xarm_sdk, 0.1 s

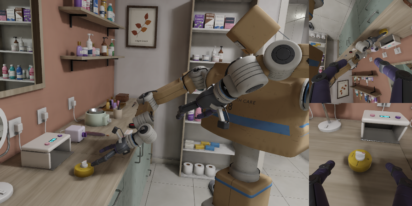R 521 -380 79, 67 -55 -50, -64 -77 0, 110, tips 0 -64 146, 0 63 147. L 407 23 345, -13 -79 -60, 97 -22 7, 58, tips 0 38 146, 0 -37 147. Camera 919 487 524, -61 -77 -21, -79 61 5
right.set_servo_cartesian([520.5, -380.4, 78.6, 179.9, -60.2, -39.4])
right.set_gripper_position(740)
right.move_thumb(0.0, -63.7, 145.7)
right.move_index(0.0, 62.6, 146.6)
left.set_servo_cartesian([407.1, 22.7, 344.6, 173.5, 52.6, 72.4])
left.set_gripper_position(390)
left.move_thumb(0.0, 37.8, 146.0)
left.move_index(0.0, -36.7, 146.6)

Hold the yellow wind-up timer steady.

right.set_servo_cartesian([520.5, -380.6, 79.5, 179.8, -60.2, -39.4])
right.set_gripper_position(738)
right.move_thumb(0.0, -63.8, 145.7)
right.move_index(0.0, 62.9, 146.5)
left.set_servo_cartesian([407.1, 23.0, 344.6, 173.5, 52.6, 72.4])
left.set_gripper_position(393)
left.move_thumb(0.0, 37.3, 146.5)
left.move_index(0.0, -37.1, 147.0)
